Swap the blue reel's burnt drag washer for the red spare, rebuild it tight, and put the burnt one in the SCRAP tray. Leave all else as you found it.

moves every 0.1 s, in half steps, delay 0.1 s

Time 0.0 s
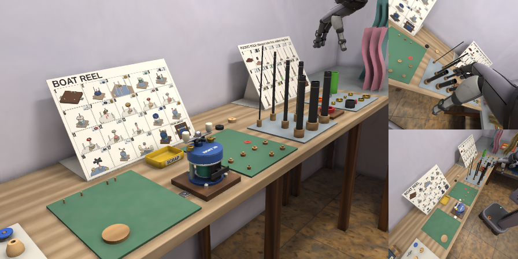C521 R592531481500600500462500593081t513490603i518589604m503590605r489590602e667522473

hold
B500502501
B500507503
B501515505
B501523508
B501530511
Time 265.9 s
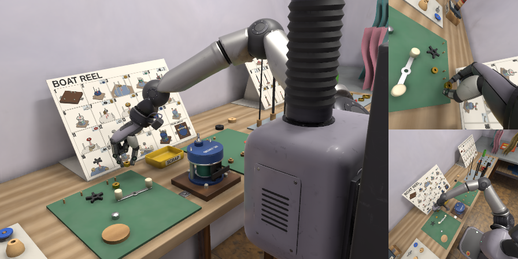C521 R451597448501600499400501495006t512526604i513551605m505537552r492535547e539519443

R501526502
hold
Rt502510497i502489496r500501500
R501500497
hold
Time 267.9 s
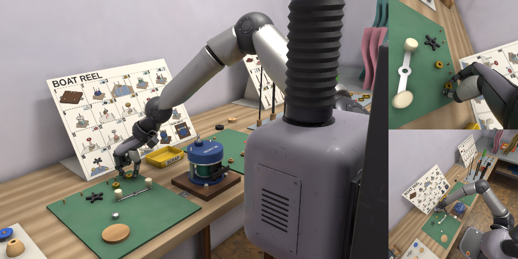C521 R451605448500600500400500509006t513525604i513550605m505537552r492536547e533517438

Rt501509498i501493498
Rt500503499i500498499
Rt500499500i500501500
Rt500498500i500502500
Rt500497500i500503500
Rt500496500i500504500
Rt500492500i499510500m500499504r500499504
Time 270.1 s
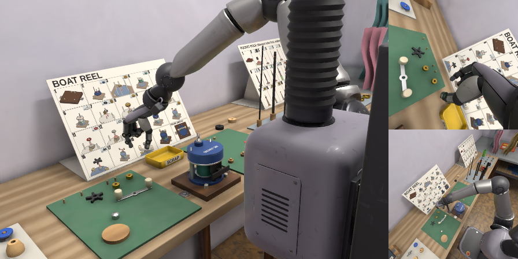C521 R463581448499600500406499533020t512517604i513562605m505536562r492534555e544499424

R575460493499524498500
R563474495499520498500
R557478494499518498500e564490490
R556482492498516496500e590512540
R555484494499516498500e607532574
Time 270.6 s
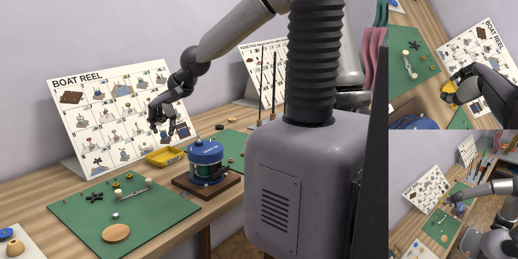C521 R479573446500600500413500549020t512517604i513562605m505536562r492534555e557491412

R552484501502518499500e606546581
R549484500503518501500e596554575
R553486498503522501500e590562567
R561490496503528501500e583568559
R558498495500526500500e572566549
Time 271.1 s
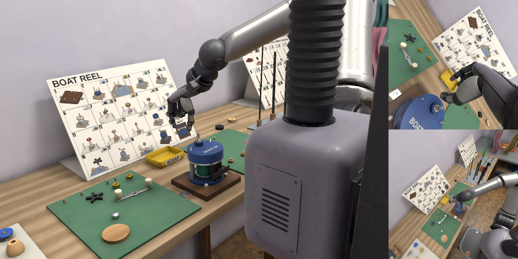C521 R491570446500600500421500561020t512517604i513562605m505536562r492534555e579500428

R549508495500516500500e557558538
R531512495e537542524
hold
R504504498
hold
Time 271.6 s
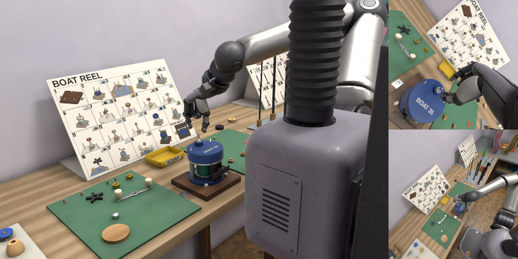C521 R499572446499600500427499568020t512517604i513562605m505536562r492534555e591512435

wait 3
R501502497500502500500e500504504
R503506496499504498500e500508509
R503512496e500514513
R501518497e499518516
R499522498e497520517
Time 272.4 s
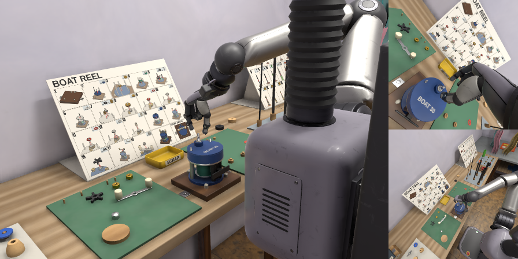C521 R500573445500600500428500569020t512517604i513562605m505536562r492534555e591513437

R499524498e497518517
R499522498e497518517
R499522498e497520517
R499524498e497520517
R499522498e497520517
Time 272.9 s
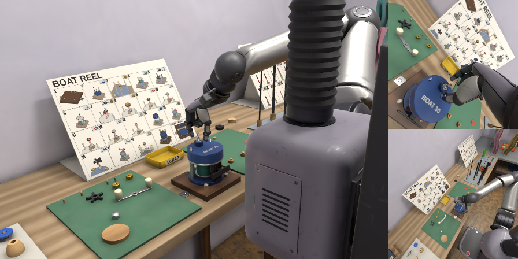C521 R500578445500600500428500570020t512517604i513562605m505536562r492534555e590517440

R497516499
hold
hold
hold
hold
hold
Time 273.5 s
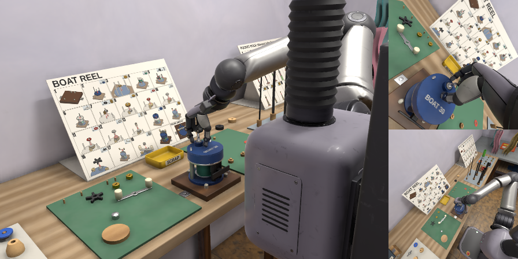C521 R500581445500600500428500570020t512517604i513562605m505536562r492534555e589519443

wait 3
Rt500508500i500492500
Rt500502500i500498500
Rt501506499i501494499m500500499r500500499
R500500500t501504499i501494498m500500498r500500498
Rt501507499i501492499m500500497
Rt500507499i500494499m500500497r500500498
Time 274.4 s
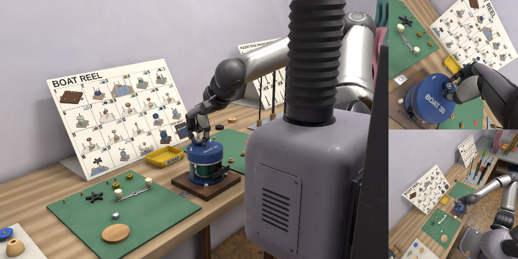C521 R500581445500600500428500570011t513522604i514556604m505536561r492534554e589519443

Rt500507499i500494499m500500497r500500498
Rt500505499i500496499m500500497r500500498
Rr500500498
Rm500500498r500500498
Rm500501498r500500498
hold
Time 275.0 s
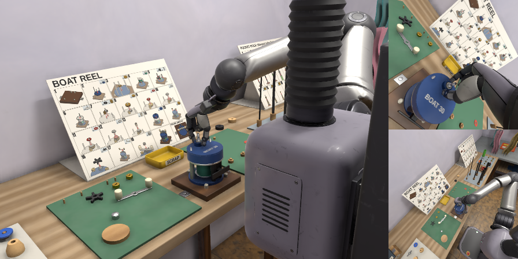C521 R500581445500600500428500570010t513523604i513555605m505537556r492534551e590519443

hold
R497498499r500501499
R497488499
R497478499e505508502
R499470498e508512503
R499468498t501507498i501496499e509512504
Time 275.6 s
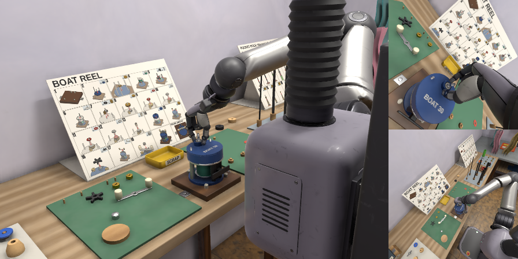C521 R500580445500600500428500569010t513523604i513554605m505537555r492535549e590519443

R499468498t500504500i500497500e506508504
R499468498t500504499i500497499m500500499r500501499e505508502
R499474498t499499502i499501502m500499508r500499507e504506503
R499484498t500498501i500502501m500499508e503504501
Rt499496502i499504502e501502502
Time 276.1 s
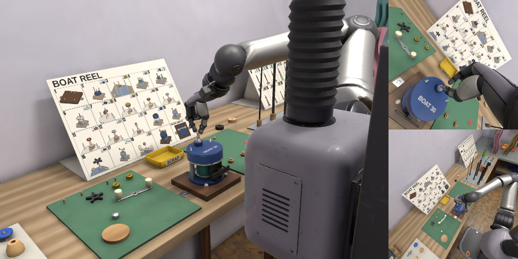C521 R500573445500600500428500569001t513530603i514550604m505537555r492535549e591522443

Rt500501500i500498500r500500502
Rt501507498i501493498m500500499r500500499
Rt500501500i500499500m500500501r499500500
Rt500497500i500503500r499500500
Rt500490501i499510501m500500501r500500501
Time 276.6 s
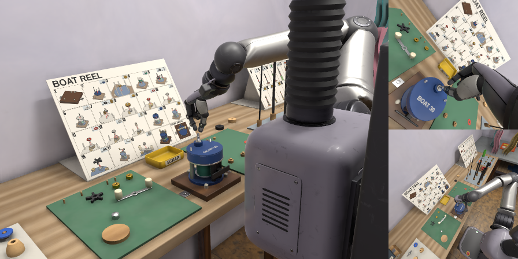C521 R500572445500600500428500570000t513531603i514548604m505536562r492534555e591522443

Rt500488501i499511501
Rt500490500i499510500
hold
hold
hold
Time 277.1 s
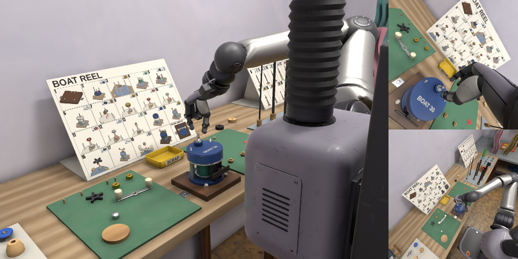C521 R500572445500600500428500570018t513518604i513561605m505536563r492534556e591522443

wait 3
R497502499
R496508497500498500500e499510507
R496516497502496499500e497516513
R498520496e498520514
R499520498
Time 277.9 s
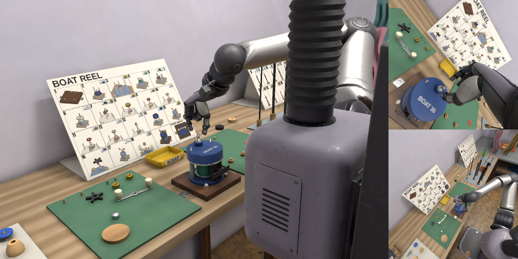C521 R499574445500600500427500569020t513517604i512562605m505536563r492534556e591523444

R499520498
R499522498
R499522498
R499522498
R497520499
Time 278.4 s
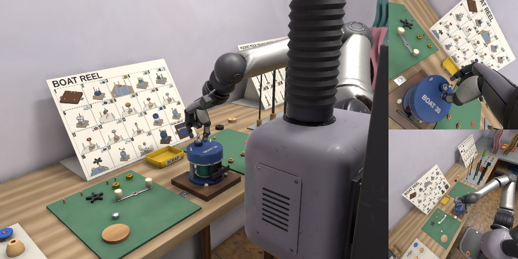C521 R500578445501600500427500568020t513517604i512562605m505536563r492534556e590525446

R499516498
hold
hold
hold
Rt500500501i500499500
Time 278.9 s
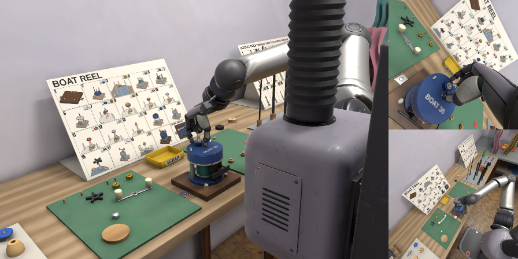C521 R499581445500600500427500568019t513517604i512562605m505536563r492534556e590526447

R498500501498500501500t500509500i500491500
Rt500511500i501489500
Rt500503500i500497500
Rt500504498i501495498m500500498r500500498
Ri501497498m500500497
Rt501510498i501491498r500500497
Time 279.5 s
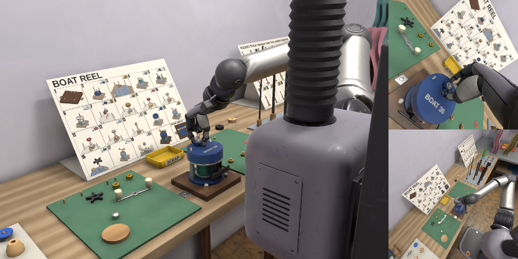C521 R500581445500600499427500568012t513522604i513556605m505536562r492534555e590526447

Rt501511498i501491498m500500497
Rt501512498i501491498m500500497r500500498
Rt501513497i501490497r500500498
Rt501514496i501489497m500500497r500500498
R497500499t501515496i502488497r500500498
Ri502487496m500500497r500500498
R497498499
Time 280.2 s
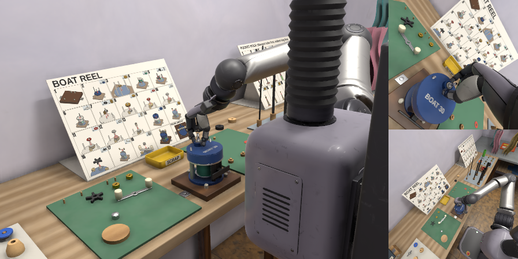C521 R500581445500600499427501568009t513524604i513554605m506536556r492534551e590526447

R497492499r500501498
R497486499m500501499
R497480499t501511497i501492498m500501499r500501498
R499478498t501512496i502491497m500501499
R499478498t501514496i502489497r500501499
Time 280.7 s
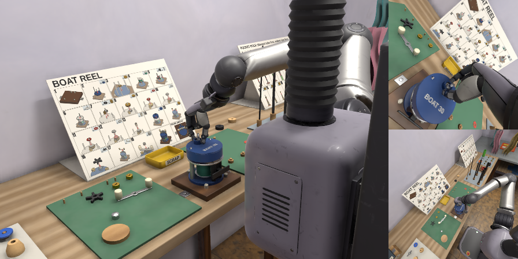C521 R499579445500600499427500568009t512524604i513554605m506537553r492535548e590526446

R499476498t501512496i502490497
R499476498t501507499i501494499
R499476498t501506499i501495499
R499478498t501507498i501493498
R497478499t501509497i501491497
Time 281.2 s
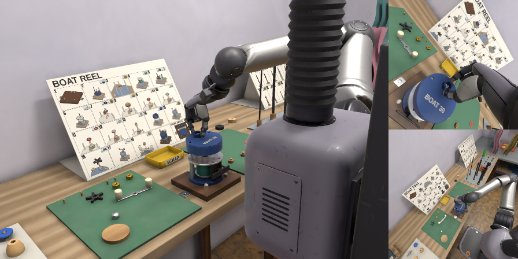C521 R499574445500600499427500568010t512524604i513555605m506538553r492536547e591524445

R499478498t501511497i501490497e500504500
R499478498t501513496i501489496e502508504
R499478498t502514496i502488496e500510504
R500478500t502515496i502487496e499506503
R499478498e501502502
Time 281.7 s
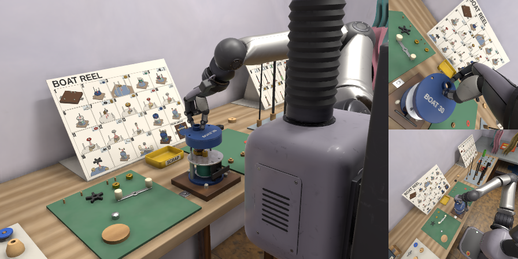C521 R499570445500600499427500568009t513524604i513554605m506538553r492536547e591525445

R499478498
R499478498
R496476496
R483470479502502499500
R465466457
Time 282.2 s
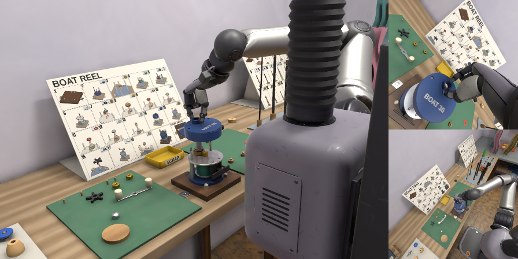C521 R499565445500600499427500568008t513525604i513554605m506538553r492536547e591524445

R443476430
R428494411500502500500e408430477
R422520403e393436475
R423544405498502501500e384446474
R430570414498502501500e382460474
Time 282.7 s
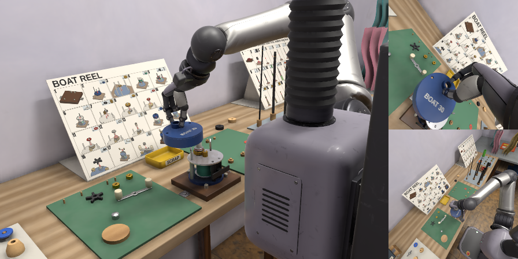C521 R486564429500600500428500570008t513525604i513554605m506538553r492536547e576511441

R441588427e383478476
R455602442500502500500e393488474
R468606458500502500500e403498477
R482598473500504500500e419508485
R489582483
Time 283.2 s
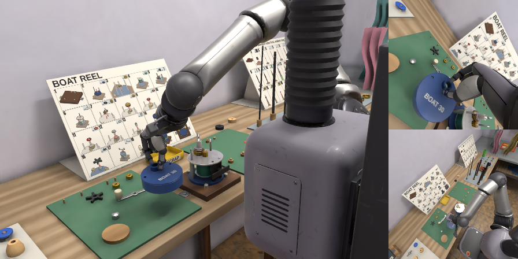C521 R475584415501600500429500571008t513525604i513554605m506538553r492536547e551505435

R495566491
R498550496
R499530498
hold
hold
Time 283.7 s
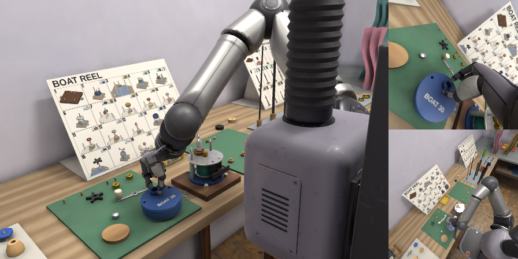C521 R474596414501600500430500572008t513525604i513554605m506538553r492536547e541508434

hold
R501500497
R501502497
R501506497
R500508500
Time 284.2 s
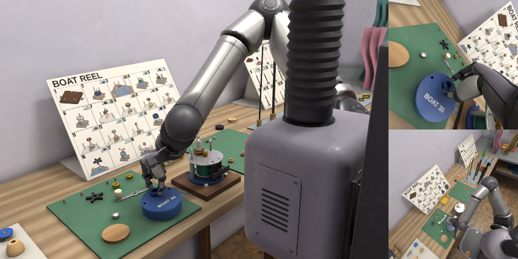C521 R474597414500600500430500572008t513525604i513554605m506538553r492536547e540508434

R500508500
R500508500499500503500
R501508497
R501508497
R501508497
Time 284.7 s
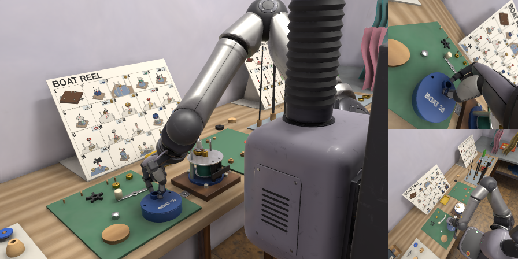C521 R474599414499600500430500572008t513525604i513554605m506538553r492536547e539509434

R499498498
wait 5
R500500500t501509497i501490497
Rt500502500i500498500
Rt500499500i500501500
Rt500498500i500503500
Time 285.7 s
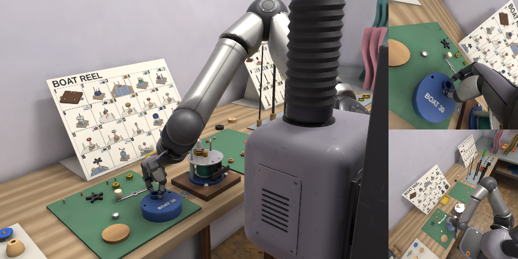C521 R474599414499600500430500572009t513524604i513555605m506538553r492536547e539509434

Rt500497500i500504500
Ri500503500
Rt500498500
hold
R499496498
R499482498
